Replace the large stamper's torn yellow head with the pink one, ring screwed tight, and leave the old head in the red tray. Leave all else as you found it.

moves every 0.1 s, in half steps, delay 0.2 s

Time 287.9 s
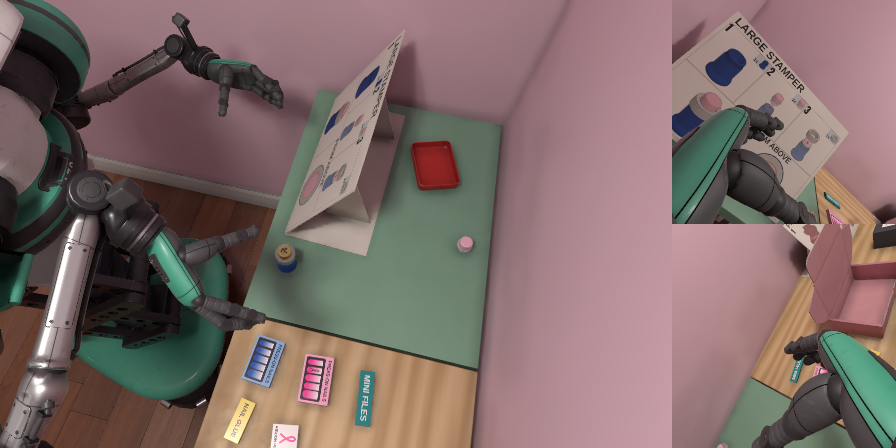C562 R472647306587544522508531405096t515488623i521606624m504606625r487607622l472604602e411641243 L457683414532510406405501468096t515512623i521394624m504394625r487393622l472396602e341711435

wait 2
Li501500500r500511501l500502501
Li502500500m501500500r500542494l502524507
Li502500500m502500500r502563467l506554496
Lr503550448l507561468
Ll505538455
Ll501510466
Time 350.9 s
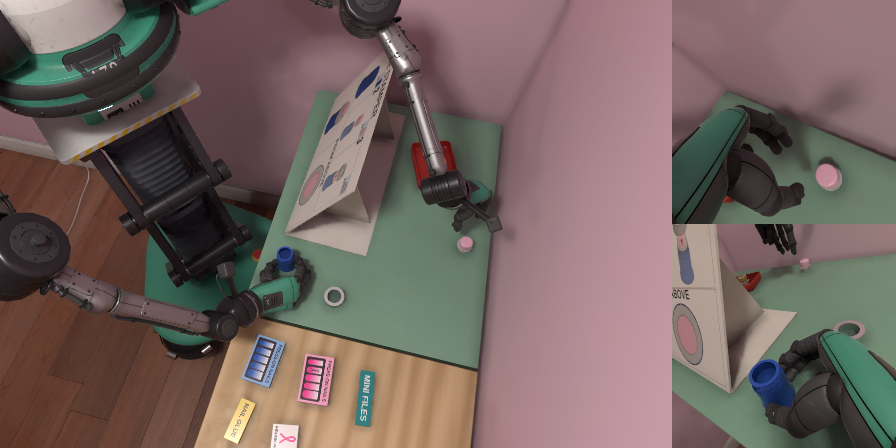C562 R475732345502560580600500498031t515523624i524569625m507569625r490543556l478541551e396642310 L573717362508599490424499435042t515482624i524425625m506425625r490460566l479461559e513626414

L502500488
hold
hold
Rt502528491
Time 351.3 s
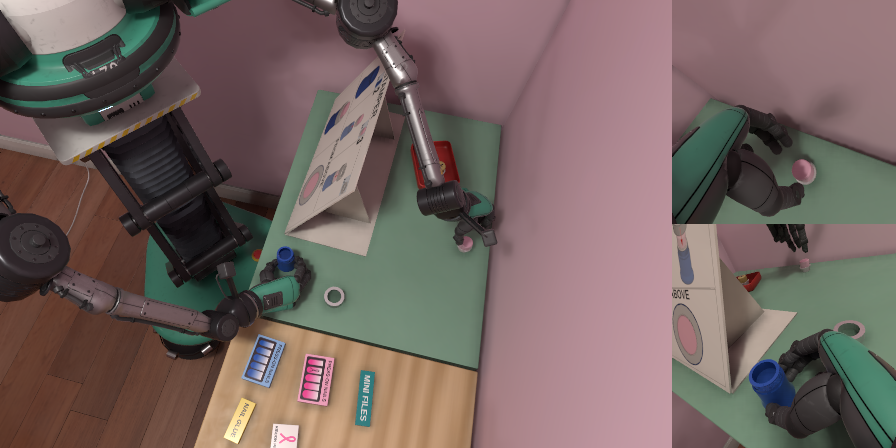C562 R475732345502560580600500498031t515523624i524569625m507569625r490543556l478541551e395642310 L574718358509599487421500438042t515482624i524425625m506425625r490460566l479461559e512627412

L502506499t500498500
L504516498t501493499i500502500m500502499r500500499l500500499
L504530498t500498500i500500501m501500500r499500500l500501500
L506538499t500496499i500502500m500502500r500500499l500500499
L506540498t500498501i500503500m500503501r500500501l500500501
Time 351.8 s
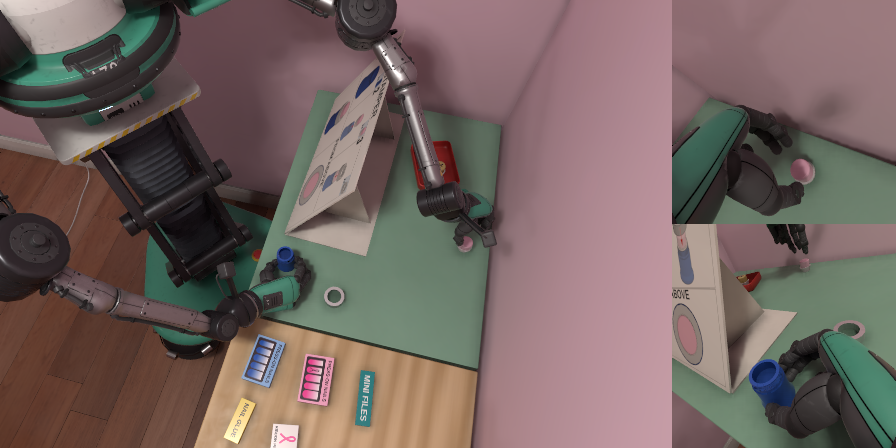C562 R475732345502560580600500498031t515523624i524569625m507569625r490543556l478541551e395642310 L574721358509599487421500438037t515477624i524425625m506426625r490460566l478461559e511630410

L503532497t500492501i500509500m500509501
L501522497t500500501i500503500m500502500
Lt500494499i500504500m500503499r500500499l501500499
Lt500496500i500504500m500504500r500500499l501500500
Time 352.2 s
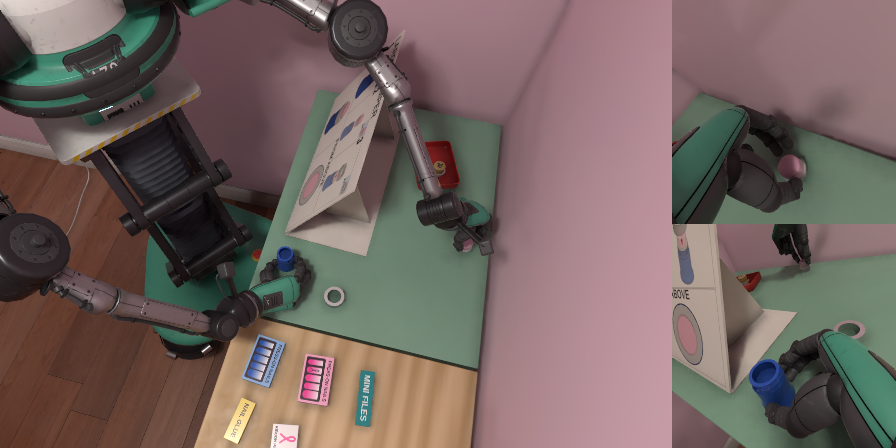C562 R475732345502560580600500498031t515523624i524569625m507569625r490543556l478541551e395642310 L575728357509599488421499438026t515473625i524432626m506432626r490460566l478461560e508635406

Li500505500
Lt499500500i500501500m501500500
Lt500494498i499501499m500501498l500500499
Lt501488496i499503498m500504497r500500497l500500497
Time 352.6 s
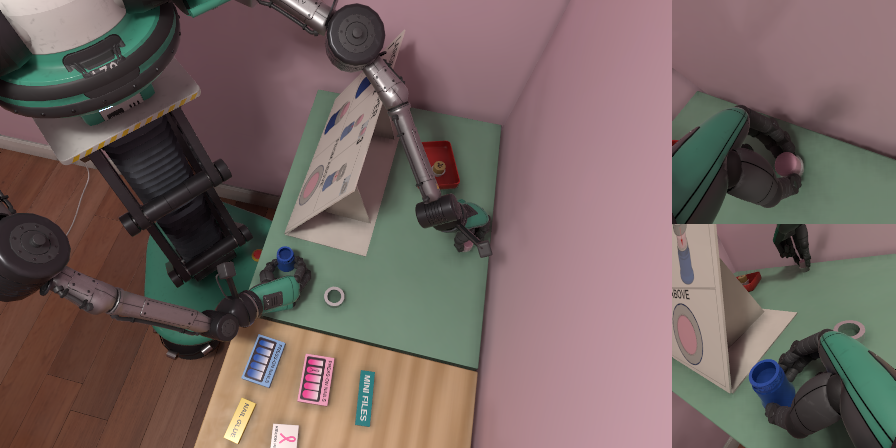C562 R475732345502560580600500498031t515523624i524569625m507569625r490543556l478541551e395642310 L575728357509599487421500438023t515472625i524435626m506433626r490460566l479461560e508635406

L500488500t502487496i499505499m499506498
L497472499t501493498i500504499m500505499r500500497l501500497
L483452492500504500500r500500497l501499498
L463436479501510502500l501499498e524446527
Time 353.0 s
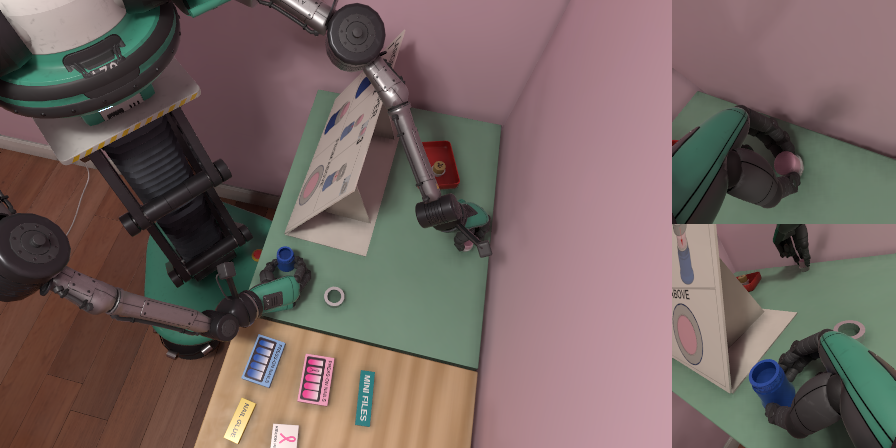C562 R475732345502560580600500498031t515523624i524569625m507569625r490543556l478541551e395642310 L575727357509599487421500438021t516469624i523434625m506432625r490460563l479461557e509633408

L442440460501518502500t500492498r500500497l500500498
L427452440502526504500t501490497i499504499m499505498l500500498
L416464431503530503500t501489497i499505499m499506498r500499497l500500498
L416464429503530503500t501488497l500499498e499474483
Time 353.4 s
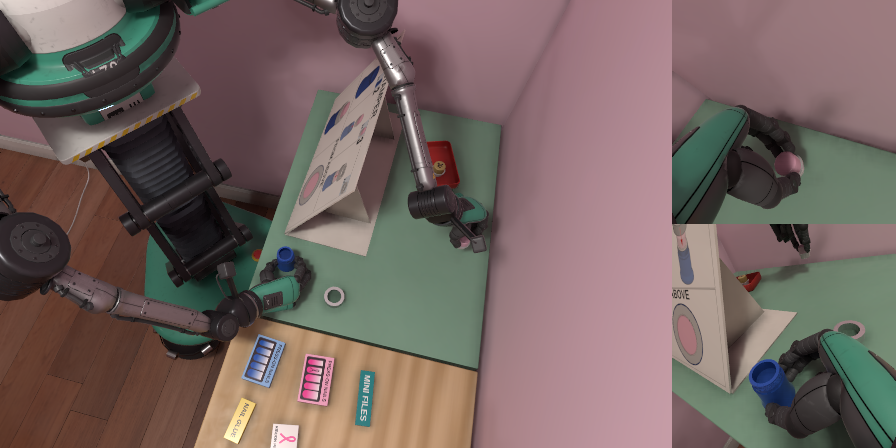C562 R475732345502560580600500498031t515523624i524569625m507569625r490543556l478541551e396642311 L566715351508599487416499446021t515470624i524435625m507432625r490460560l479460554e513624412

L413468433502530504500i499506499m500507498
L409472439501530502500t500490497i499505499m500506498r500499499l500499499
L402478448500528500500t500492498l500499499
L398482454499526498500i500504499m500505498r499499499e494486481
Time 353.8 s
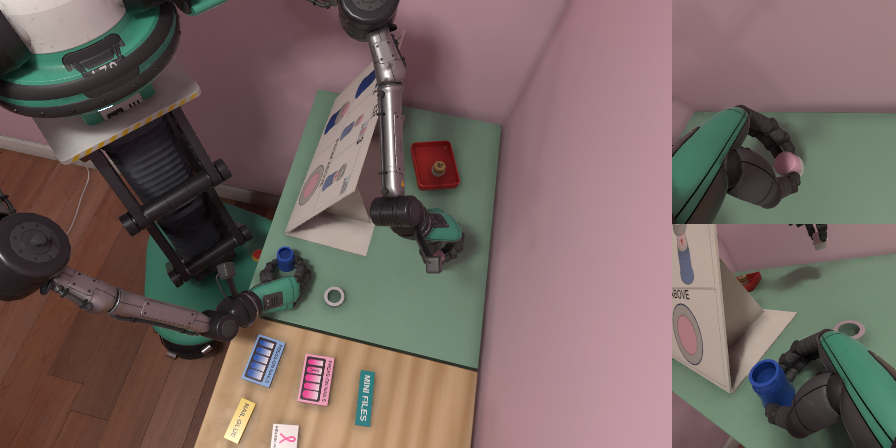C562 R475732345502560580600500498031t515523624i524569625m507569625r490543556l478541551e396642310 L548708337503599487406499465021t515469624i524435625m506433625r490459557l479459552e512620409

L393490463498524496500r499499499e492488475
L390494471498522496500e490494472
L388498478498520496500r500499499e489500474
L388502487498518496500e486508473
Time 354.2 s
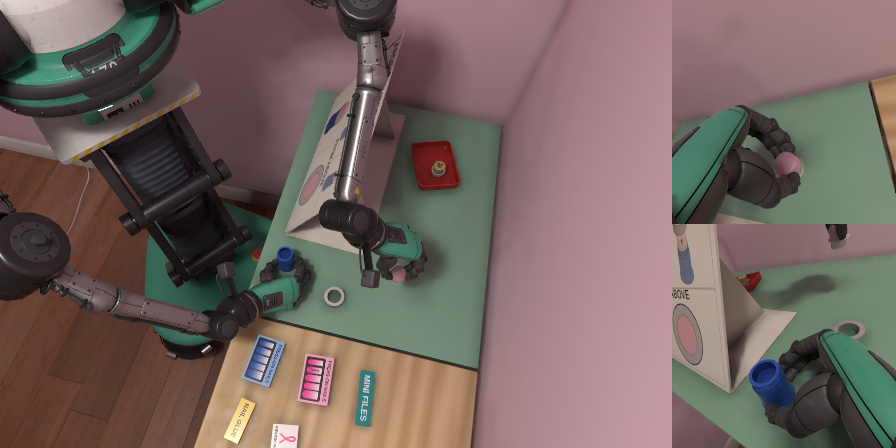C562 R475732345502560580600500498031t515523624i524569625m507569625r490543556l478541551e396642310 L523704327504599486401501485021t515470624i524435625m506433625r490458556l478458551e511618404

L387504500497514497500e486506473
L389506515497508499500e487508475
L396508536499502503500e491512484
L405510551503496507500t501489497i499505499m500506498e495514493
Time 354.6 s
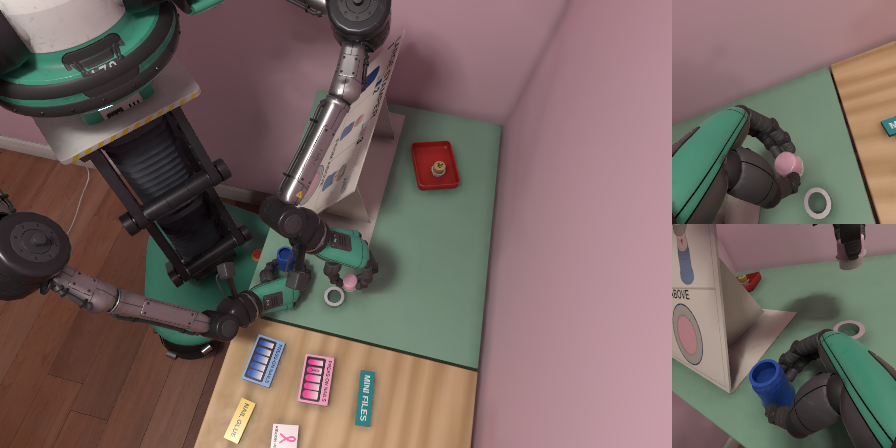C562 R475732345502560580600500498031t515523624i524569625m507569625r490543556l478541551e396642310 L503705326505599484400504495021t515470624i524435625m506433625r490457556l478458551e508619399

L417520561503494507500t501488497e495522498
L431528562t501487496i499506498m500507497e496526500
L451526549t501490497i499505498m500506498e496522502
L470520532501500502500t501492498i499503499m500505499e496516500
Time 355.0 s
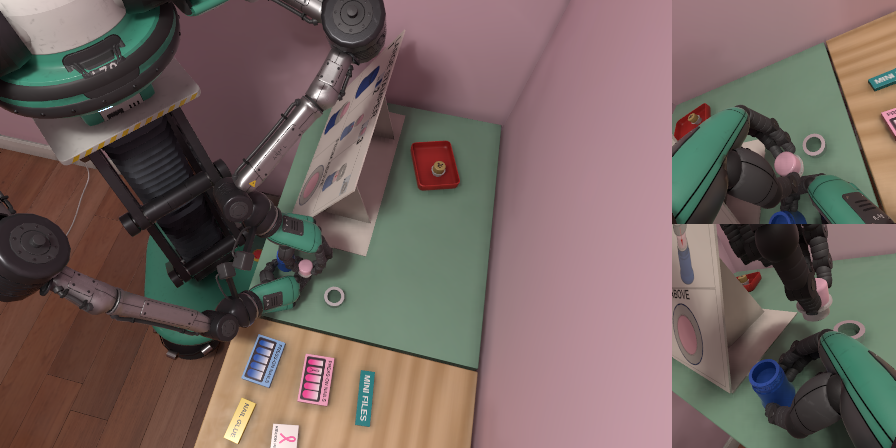C562 R475732345502560580600500498031t515523624i524569625m507569625r490543556l478541551e395642310 L483708336502599484400501493021t515470624i524435625m506433625r490457556l478458551e507623398

L487510514
hold
Rt503529490i499484495m499486495 Lm500505498
hold
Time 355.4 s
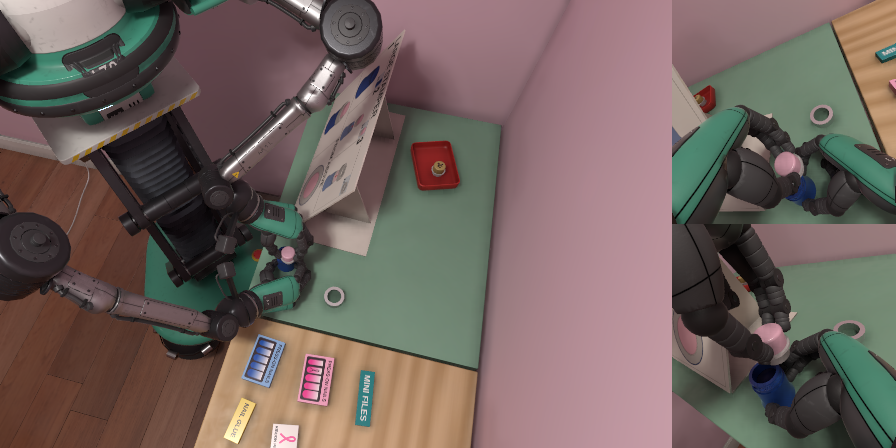C562 R475732345502560580600500498031t515523624i524569625m507569625r490543556l478541551e396642310 L478712342501599484400500493021t515470624i523435625m506433625r490457556l478458551e507625398

hold
hold
L495502509504500498500
L490506517505500496500
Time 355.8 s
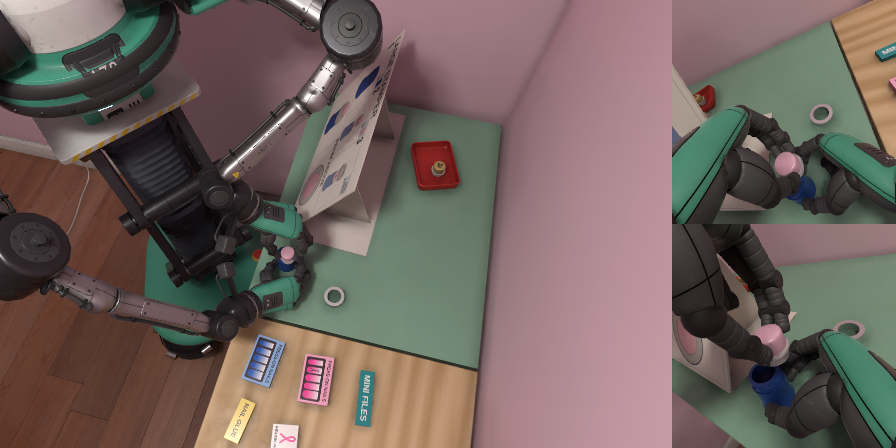C562 R475732345502560580600500498031t516523624i525569625m507569625r490543556l478541551e396642310 L478712342501599484400500493021t515470624i523435625m506433625r490457556l478458551e507625398

L486514519507500495500
L487518516
L493520509504500498500
L498518505
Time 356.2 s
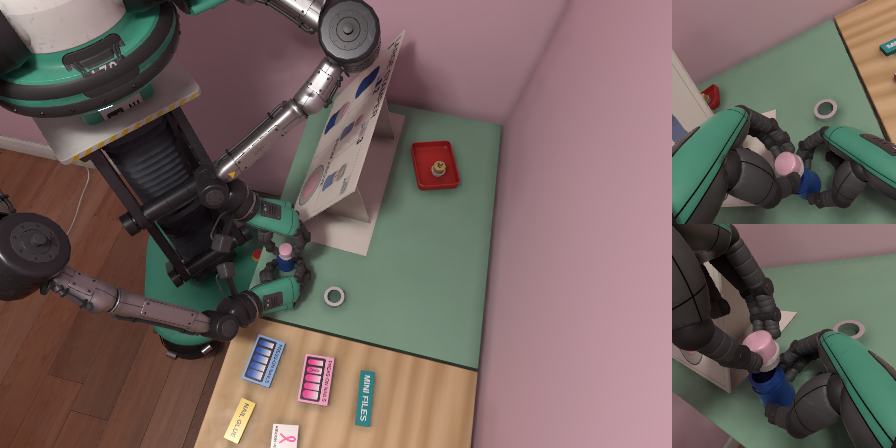C562 R475732345502560580600500498031t516523624i525569625m507569625r490543556l478541551e396642310 L476714345504599488400503493021t516470624i523435625m506433625r490457556l478458551e505627396

L500518500
L500516500
L500510500e496514502
hold
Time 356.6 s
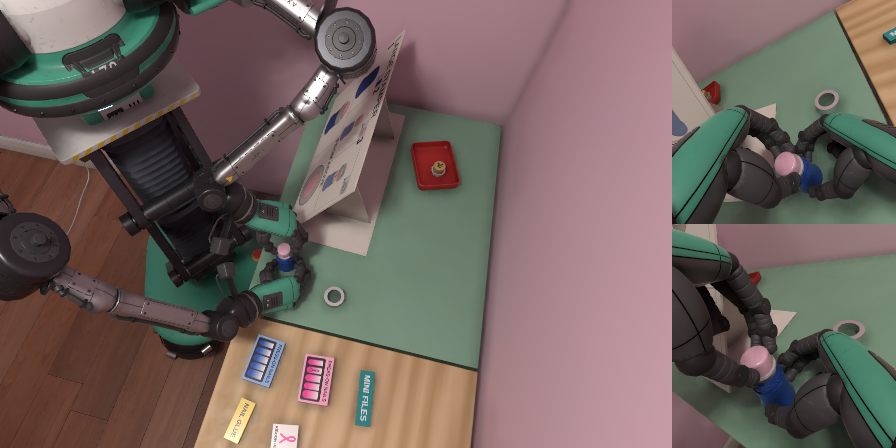C562 R475732345502560580600500498031t516523624i525569625m507569625r490543556l478541551e396642310 L475718346504599489400503493021t516470624i523435625m506433625r490457556l478458551e504630396

hold
hold
L500500500500502500500t500496499i500502500m500503499
L500500500500504500500t500499500i500501500m500501500
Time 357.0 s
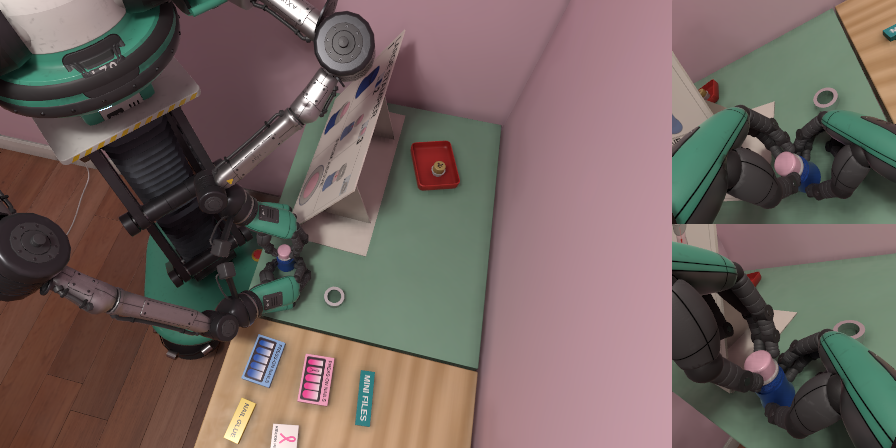C562 R475732345502560580600500498031t516523624i525569625m507569625r490543556l478541551e396642310 L475718346504599489400503493021t516470624i523435625m506433625r490457556l478458551e504631396

L500498500500504500500t500501500i500499500m500499500
L500496500500504500500
L502486499
L505474496500502500500t500501500i500498500m500499500
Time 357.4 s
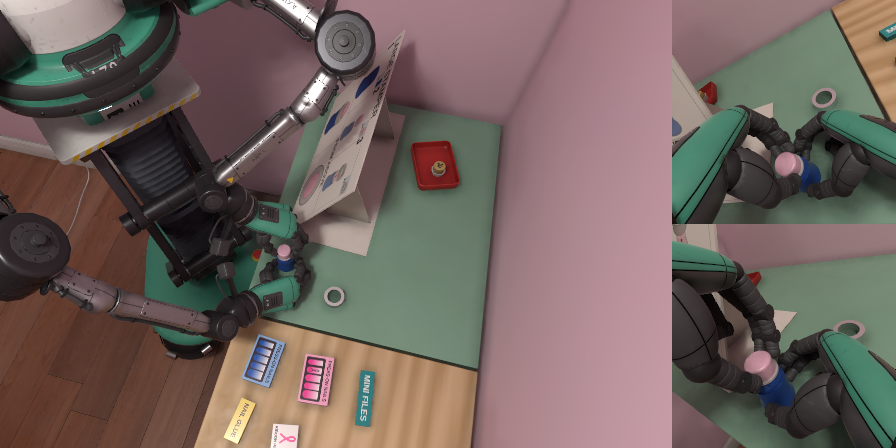C562 R475732345502560580600500498031t516523624i525569625m507569625r490543556l478541551e396642310 L475718346504599489400503495024t515472624i524434625m506432625r490457556l478458551e505630396

L522460484503506501500t500509500i500493500m500492500r500501502l500501501
L541454469505512502500t500515500i500488500m500488500r500503503l500500503
Rt503528491 L564468451507514501500t500512500m500491500r500502506l500501503e516458513
L581492440507514501500r500501504l501502506e509470505
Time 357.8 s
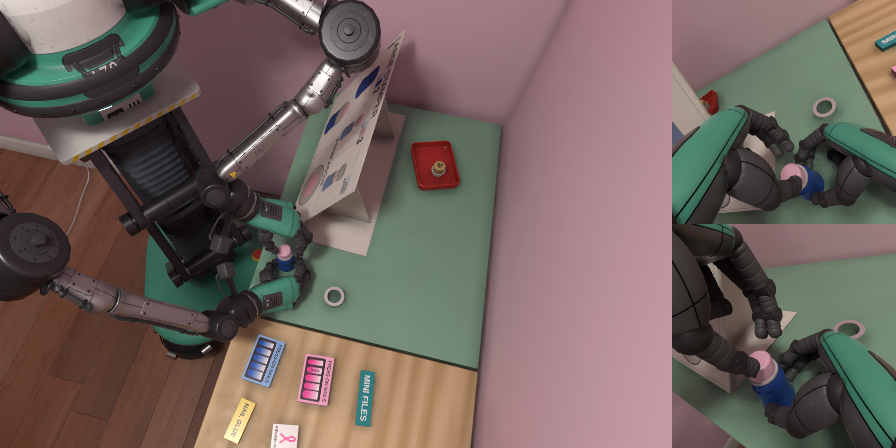C562 R475732345502560580600500498031t516523624i525569625m507569625r490543556l478541551e396642310 L481710342502600491400502501044t515482624i524424625m506422625r490460558l478459553e507625399

L587514435507516501500i500498500r500500503e502486499
L582528437507518501500r500500502l500500503e498498494
L564548451507518501500r500500502l500500502e489516485
L545566468507516501500r500500502e484532483
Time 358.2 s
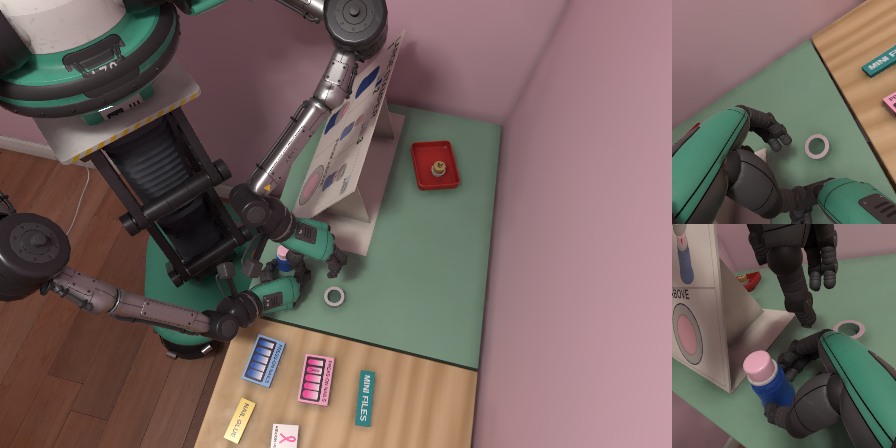C562 R475732345502560580600500498031t516523624i525569625m507569625r490543556l478541551e395642310 L498713329500600497401501513050t515486624i524421625m506420625r490460563l478460558e508621399

L523560484504510500500r500500502e485530485
L508540492502506499500r500500502
L500520500
L498506501
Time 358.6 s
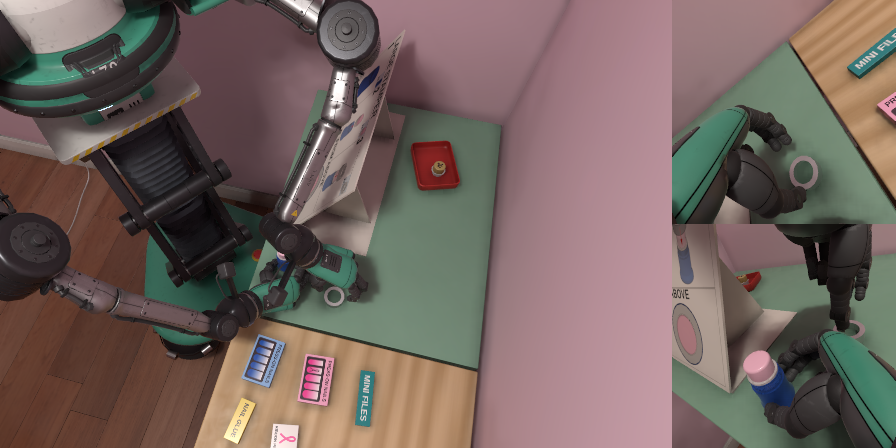C562 R475732345502560580600500498031t516523624i525569625m507569625r490543556l478541551e395642310 L503723326500600501402500520050t515486624i524421625m506420625r490460565l478461559e505627396

hold
hold
L498510501
L497518499
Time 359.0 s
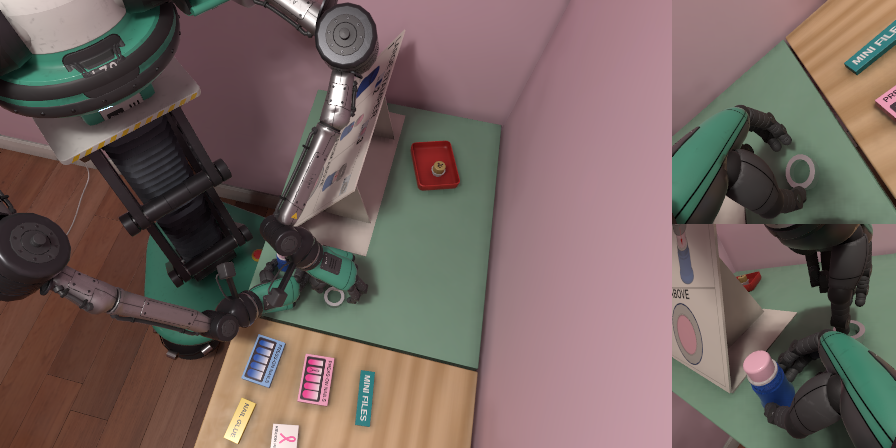C562 R475732345502560580600500498031t516523624i525569625m507569625r490543556l478541551e396642310 L502724326500600500402500520050t515486624i524421625m506420625r490460566l478461559e505627395

L499526498
L502530499t500497500i500503500m500503500
L501528502t500491500i500508500m500508500
L500518500t500497500i500501500m500501500
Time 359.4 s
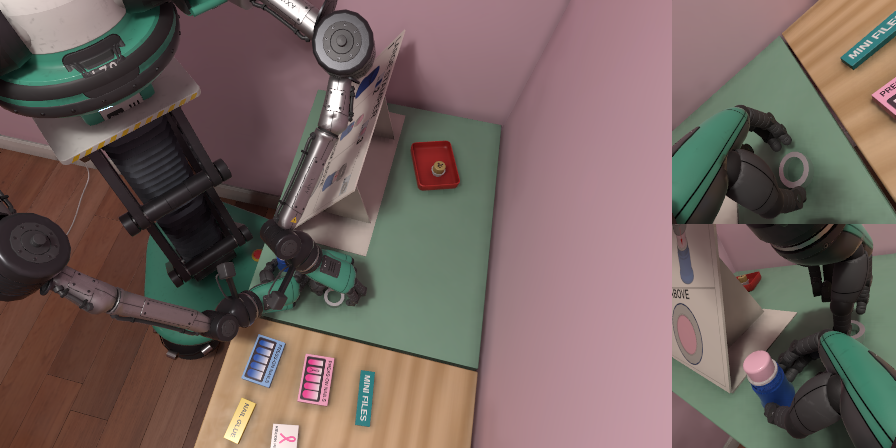C562 R475732345502560580600500498031t516523624i525569625m507569625r490543556l478541551e396642310 L502729326500600500402500520049t515486624i524421625m506421625r490460566l478461559e503630395

L500510500t501487498i499506499m500506499r500499499l501500499
Lt500501500i500504500m500504500r500500501l501500500
Li500501500m500502500r500500501
L498500501t500490498i500505499m500505498r500500499
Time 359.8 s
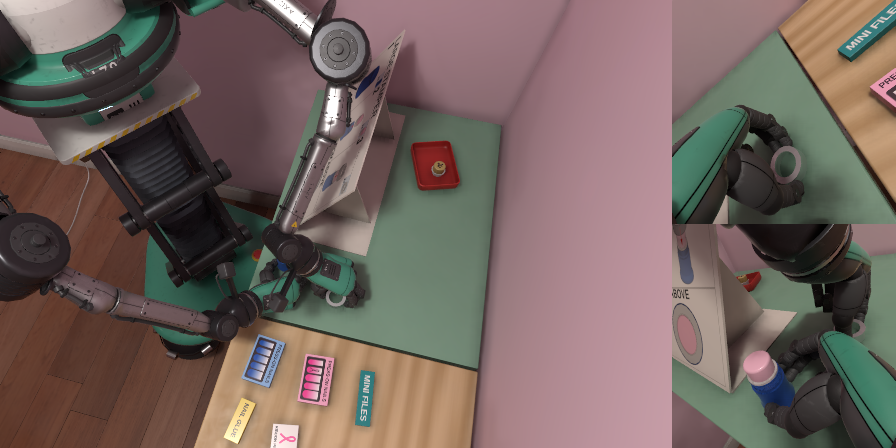C562 R475732345502560580600500498031t516523624i525569625m507569625r490543556l478541551e396642310 L502732326500600500402500520038t516479624i523426625m506426625r490460565l479461559e503632394

L498498501t502474494i499509498m500509497r500500497l500500498
L500488500500502500500t503466490i499514497m499513496
L500472500500506500500t502472492i499512497m499512496r500500497l500500497e511476506
L498448501498516501500t501479495i499511498m500512497r500500497e522458517
